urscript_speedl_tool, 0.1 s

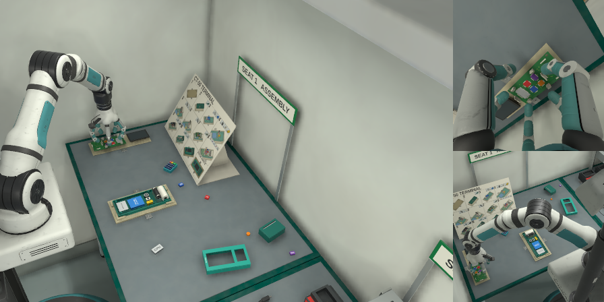R -426 1114 1394, 0 100 0, -29 1 96, 79, tips 0 -47 147, 45 -15 146, 28 38 147, -28 38 147, -45 -15 147. Base. Camera 1182, 5 64 77, 100 -7 0

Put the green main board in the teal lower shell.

speedl(in_tool([0.029, 0.043, 0.034, 0.00, -0.01, 0.25]), a=5)
rq_move(128)
set_thumb([0.000, 0.000, 0.000])
set_index([0.000, 0.000, 0.000])
set_middle([0.000, 0.000, 0.000])
set_ring([0.000, 0.000, 0.000])
set_little([0.000, 0.000, 0.000])
set_base([0.000, 0.000, 0.00])
